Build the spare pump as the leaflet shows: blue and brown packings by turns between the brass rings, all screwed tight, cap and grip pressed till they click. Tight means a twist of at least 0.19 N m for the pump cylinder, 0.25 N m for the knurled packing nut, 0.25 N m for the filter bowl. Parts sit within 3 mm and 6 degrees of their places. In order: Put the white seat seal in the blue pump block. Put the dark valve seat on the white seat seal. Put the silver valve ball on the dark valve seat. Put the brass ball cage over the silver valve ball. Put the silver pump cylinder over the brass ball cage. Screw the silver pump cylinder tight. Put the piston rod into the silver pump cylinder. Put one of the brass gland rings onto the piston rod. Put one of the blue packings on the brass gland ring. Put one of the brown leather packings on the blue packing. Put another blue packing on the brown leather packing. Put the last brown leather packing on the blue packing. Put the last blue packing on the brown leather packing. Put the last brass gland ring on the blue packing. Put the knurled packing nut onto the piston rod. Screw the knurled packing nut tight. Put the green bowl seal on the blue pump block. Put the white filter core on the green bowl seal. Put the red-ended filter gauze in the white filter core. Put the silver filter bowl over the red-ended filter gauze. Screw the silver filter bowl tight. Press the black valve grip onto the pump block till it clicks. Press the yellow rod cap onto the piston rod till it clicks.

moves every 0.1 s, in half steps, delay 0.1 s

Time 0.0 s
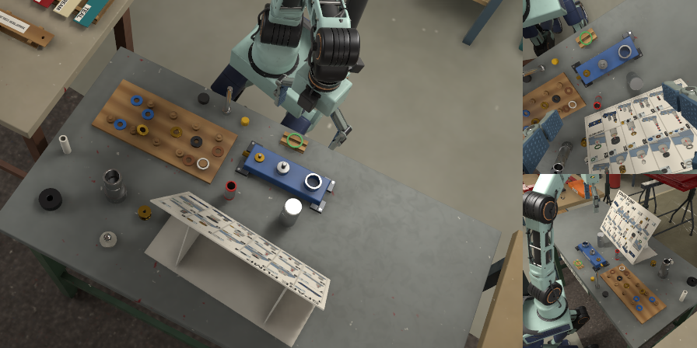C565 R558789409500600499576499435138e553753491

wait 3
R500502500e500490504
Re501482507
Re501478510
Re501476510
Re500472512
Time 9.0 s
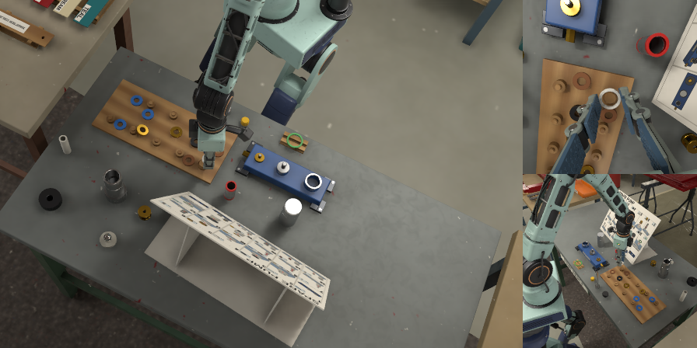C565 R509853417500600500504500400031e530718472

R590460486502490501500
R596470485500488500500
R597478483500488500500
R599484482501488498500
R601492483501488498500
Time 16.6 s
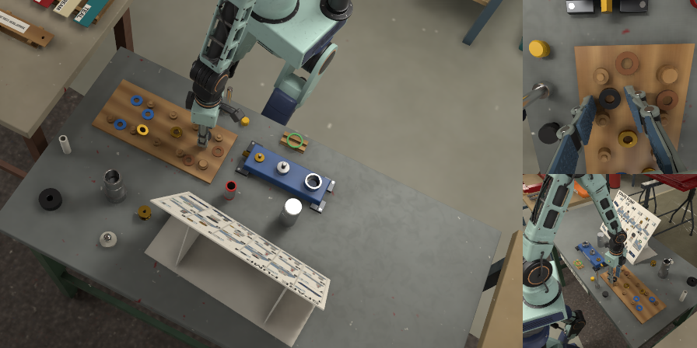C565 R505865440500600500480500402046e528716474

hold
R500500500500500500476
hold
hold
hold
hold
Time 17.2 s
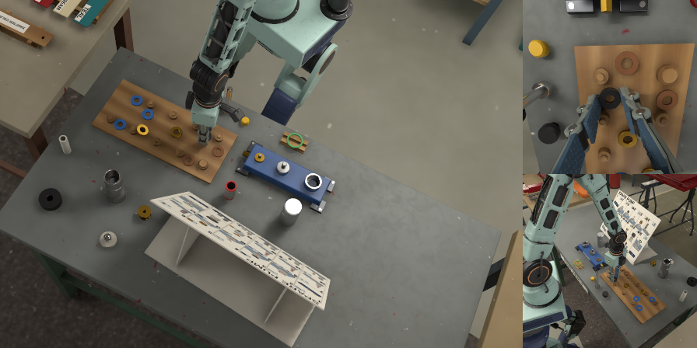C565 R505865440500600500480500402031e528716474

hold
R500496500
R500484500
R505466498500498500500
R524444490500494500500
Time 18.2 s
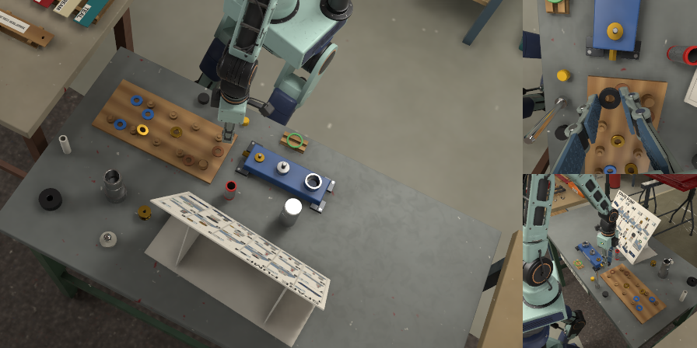C565 R522847432500600499492499400031e540709485

R594482454500478500500
R596488455498480499500
R597494454499478497500
R598498452501478498500
R597504454500480500500
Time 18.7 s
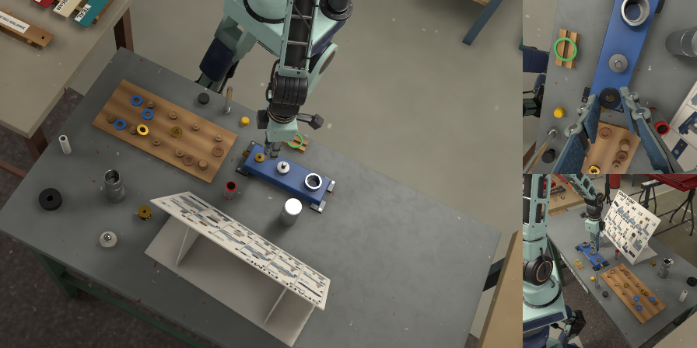C565 R549843419500600500513500401031e548710482

R595510453498482499500
R594518454498484499500
R583526459498486499500
R557532472498490499500
R529530484499494497500
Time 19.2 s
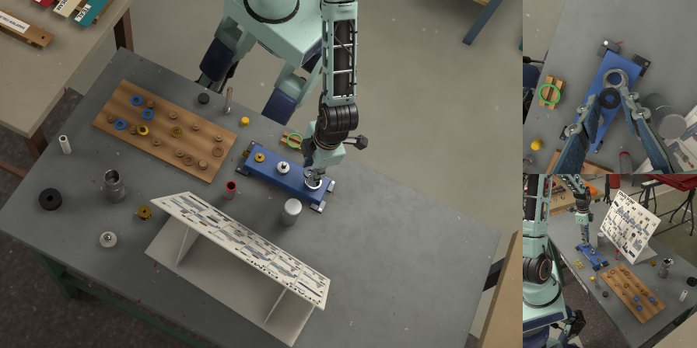C565 R574848408499600501528501404031e558717472

R510516494
R501504498498500499500
hold
hold
R498506499
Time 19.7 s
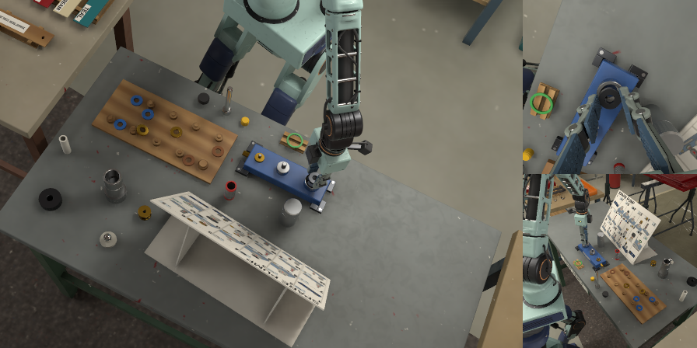C565 R576851406500600500530500404031e560720468

R498512499
R498516499
R500514500
hold
hold
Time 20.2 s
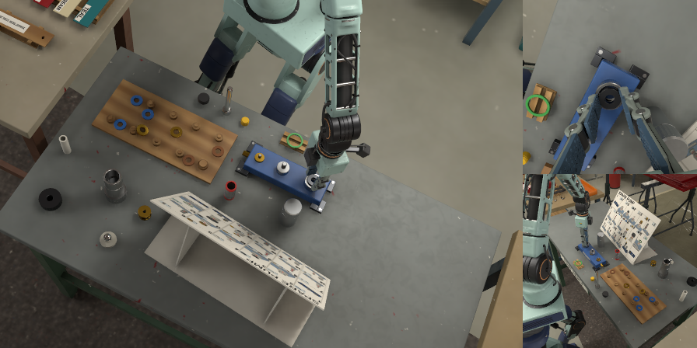C565 R576854406500600500530500404031e560721467

hold
R500500500500500500514
R500500500500500500510
hold
hold
R497492501
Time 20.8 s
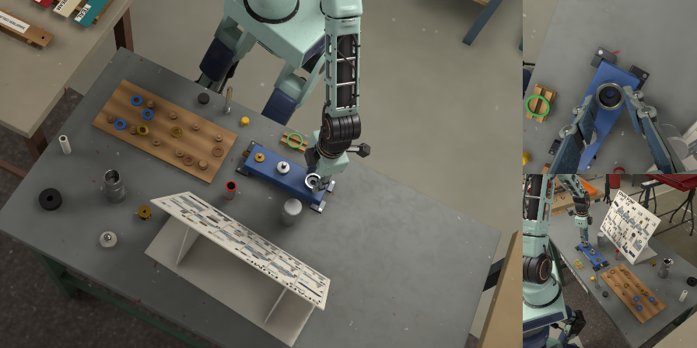C565 R576854406500600500530500404041e560721467

R496476500499500502500
R476460502498496508500
R442450504497492514500
R415454505496490516503
R400464506496490516500
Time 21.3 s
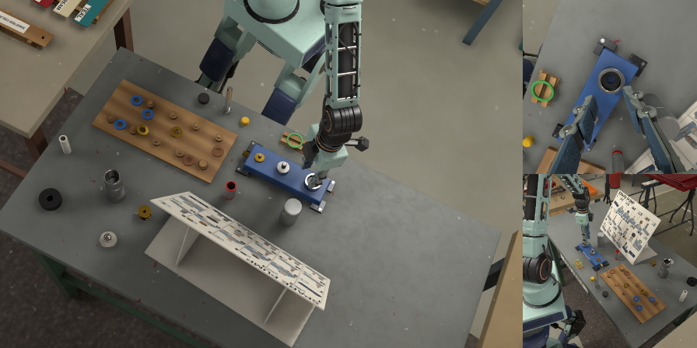C565 R570846407495600498532500405041e559717472

R393472507495488513500
R392476508492486509496
R392478508490484506495
R393478507491482504500
R395476503492482502500
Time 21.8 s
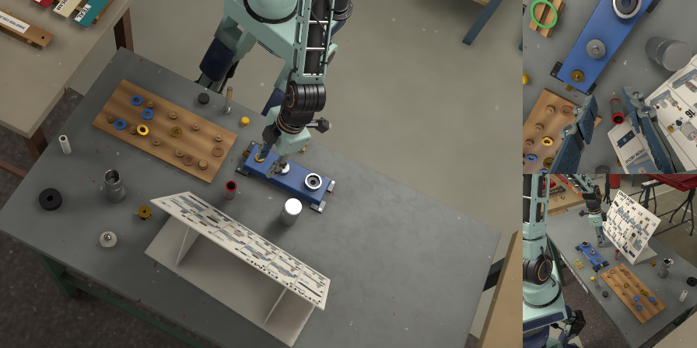C565 R541838408486598490544497410039e551710482

R393476502490482501500
R394476500489482499500
R397476500489482499500
R396476492490480497503
R395474487490480497503
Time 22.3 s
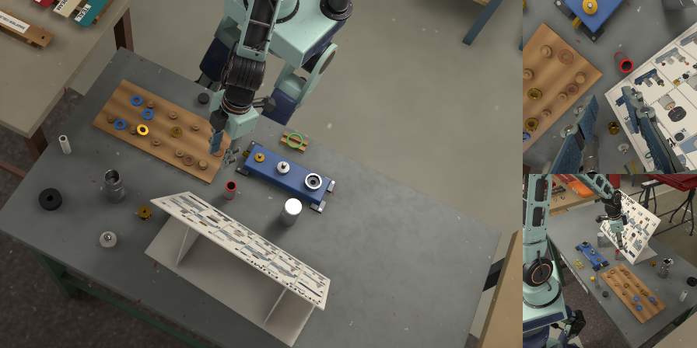C565 R512832409489597478559489420039e539707489

R393476482492480498503
R396478474492478498495
R400484465493478496500
R402488454495480497500
R406496443498482499500
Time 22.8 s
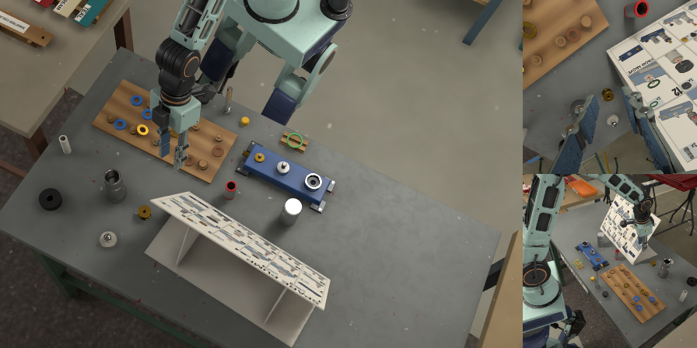C565 R480825402498595470574481435037e519713485

R416508432500482500500
R424520427502484501500
R431532422503486502503
R442546419506486506500
R451560420509486508497
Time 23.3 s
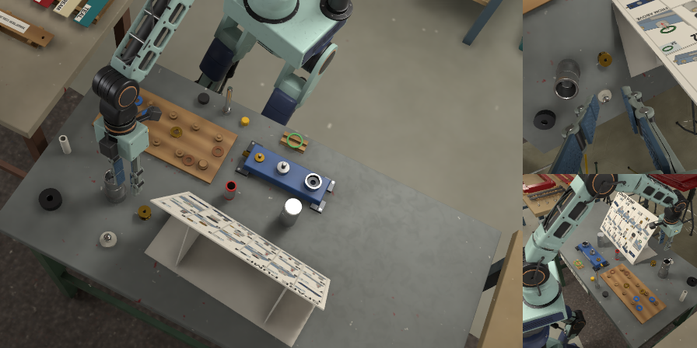C565 R461829385503596472582482446039e505728471

R459572429513488510500
R469582441519492511500
R481576457519494511500
R492556477513496510500
R498532492505498507500
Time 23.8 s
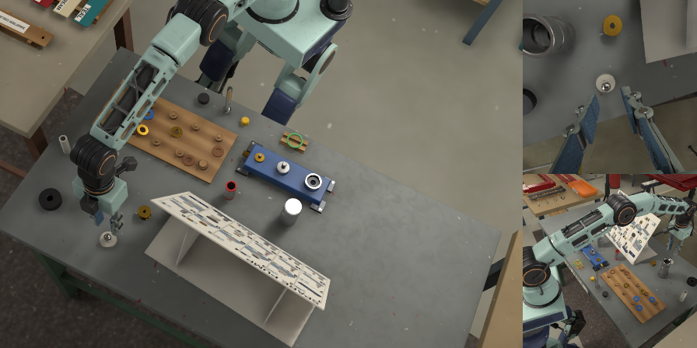C565 R451848368499599488588496453036e499762450

hold
hold
hold
hold
hold
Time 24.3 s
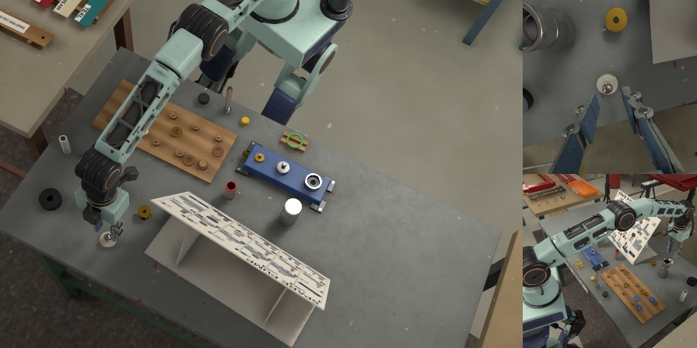C565 R451852367496599490589499454036e499767448

R496514500502500501500
R494530499
R494546499
R495550497
R498542499
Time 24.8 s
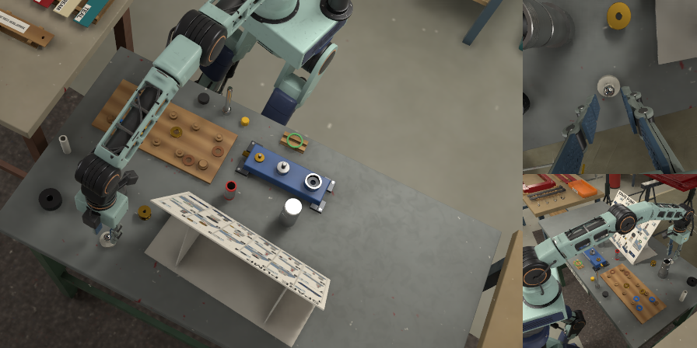C565 R450858367495599491589500454036e499771447

R500528500
R500510500
hold
hold
R500500500500500500474
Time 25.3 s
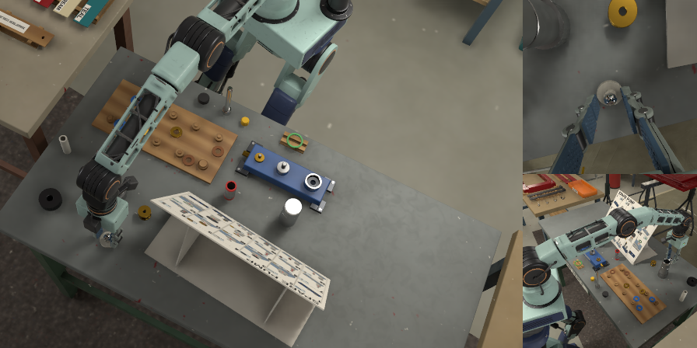C565 R450864367495599491589500454035e498775446

hold
hold
hold
hold
hold
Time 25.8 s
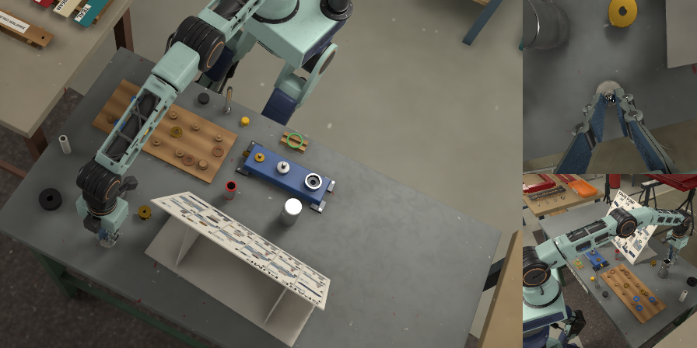C565 R450864367495599491589500454017e498775446

R500496500
R500482500
R502464501499500497500
R509434512498500495500
R517412523497500494500
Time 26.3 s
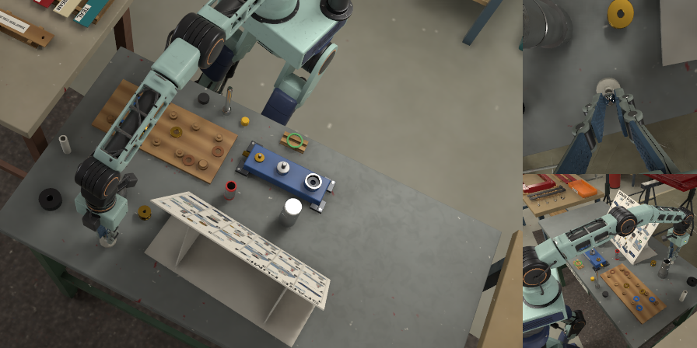C565 R450857368497599490589498454017e498769448

R529404539497498494500
R539414554499498493500
R549426564501498494500
R559434570503500495500
R567446572505500496500
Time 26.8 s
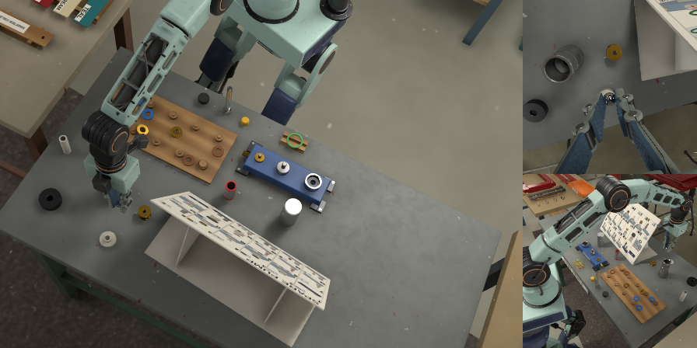C565 R459836380501599488589493455017e503743458

R575458572505498496500
R584472568506498497500
R589484562508498498500
R596498554507498499500
R601506545507500499500
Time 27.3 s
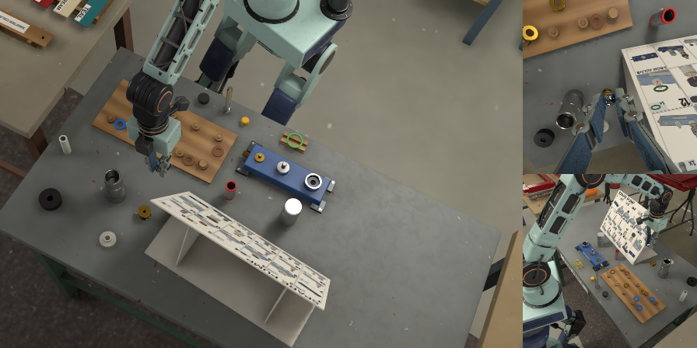C565 R484828400503600491590494456017e519718476

R603514533508500502500
R604520524508498502500
R606524516508498502500
R606524511506500501500
R607524505506500501500
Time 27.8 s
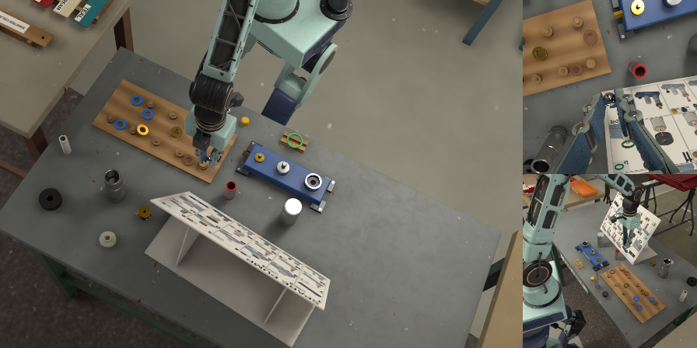C565 R510832406501600497590498456017e529713479

R605526501506498501500
R607526501
R606524500503500502500
R606522500
R607524498502498501500
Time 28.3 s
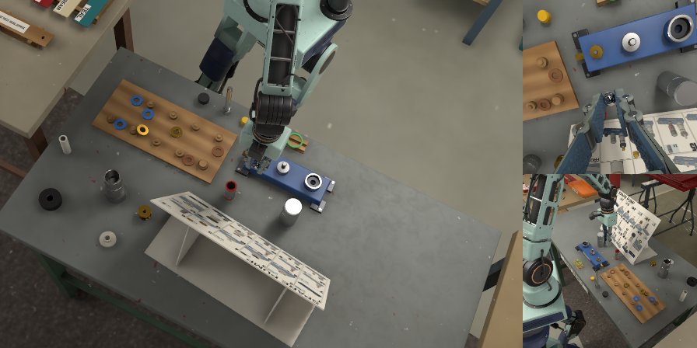C565 R539839406499600501590502457017e540714475

R607524498
R605524497
R604526499499500497500
R594528500497500496500
R565528502
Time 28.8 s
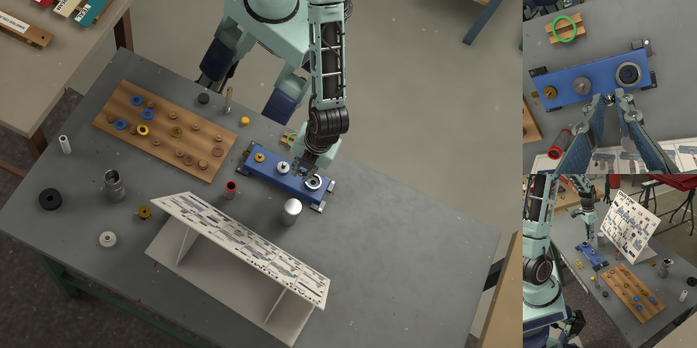C565 R569846406499600502590502457017e551717470

R536526502497498498500
R516516500
hold
hold
hold
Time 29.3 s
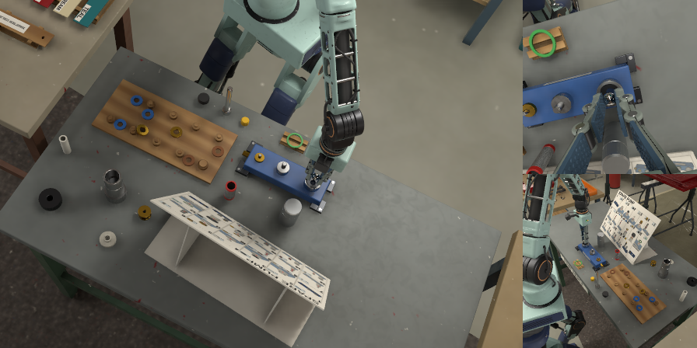C565 R576851406500600500591500458017e556720467

R498508499
R498516499
R499518497
R500514500
R500508500
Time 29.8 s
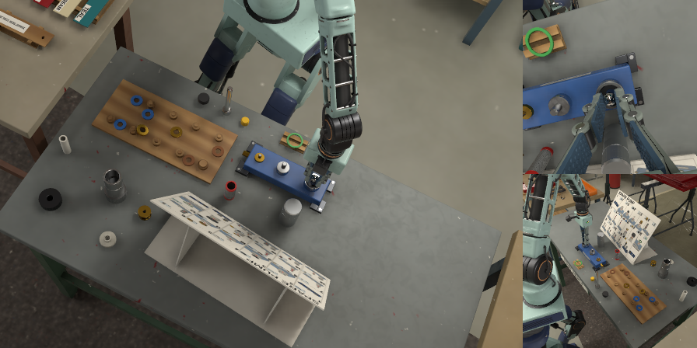C565 R576854406500600500591500458017e556721466

hold
hold
R500500500500500500514
R500500500500500500511
hold
hold
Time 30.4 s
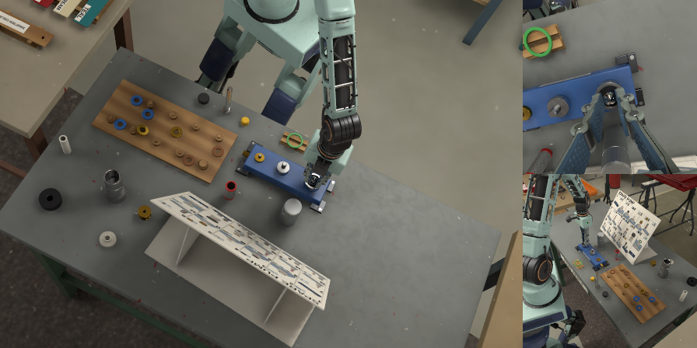C565 R576854406500600500591500458024e556721465

R500496500
R500482500
R500464500500498500500
R494434499500494500500
R485410498498488499503
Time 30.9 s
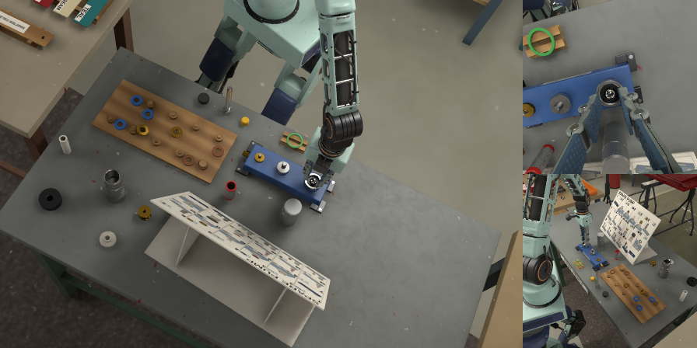C565 R576850406500600500591500459028e555720467

R472398496499484497500
R460398494499482497504
R451402489499480497500
R442406488499478497500
R433416488499478497500
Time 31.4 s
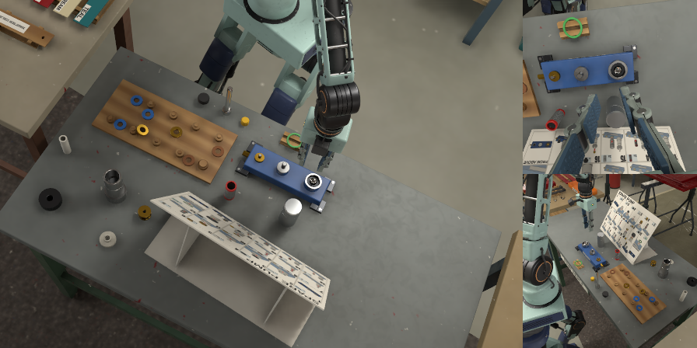C565 R567824404502600498596497473033e548710481

R427422487499476497504
R421426486498474499500
R416430483497474498500
R410440481497472498500
R405446481497472498503
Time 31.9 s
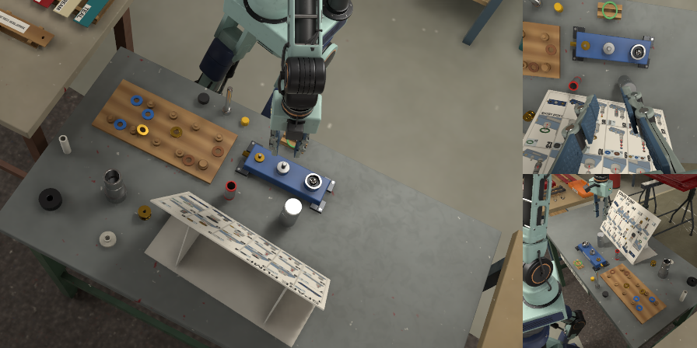C565 R547802401505600496600495496037e541707488

R402456482497472498500
R398462482497470498500
R396474481495470497500
R393484479495470497503
R391498478494470499500
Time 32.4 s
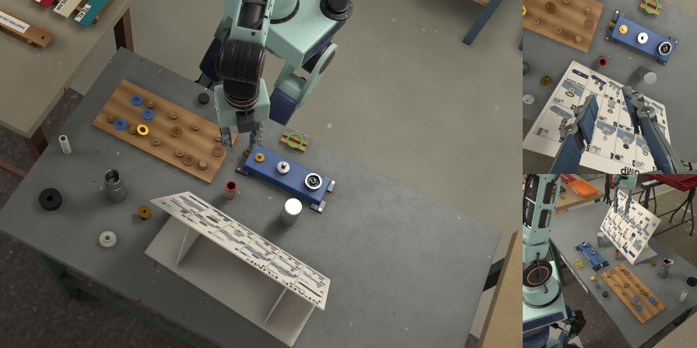C565 R520790396509599494597493524040e532709485

R393512479494472499500
R399528480494472499500
R402542482494472499503
R411558482493472501500
R421570486493474501500
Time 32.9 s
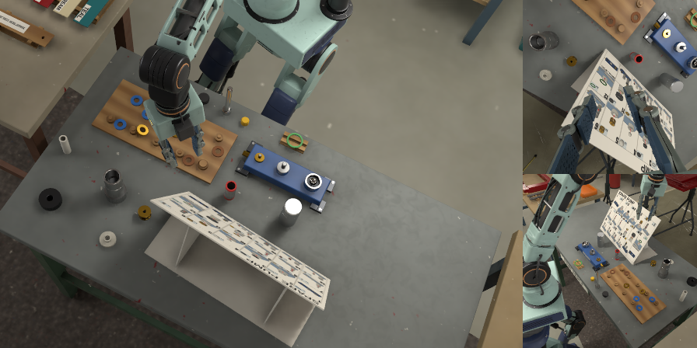C565 R488797390513599492585493552046e514721474

R432584487493474501500
R442592488493476501500
R453600490493478501500
R464602491493478501500
R473604494495480502500
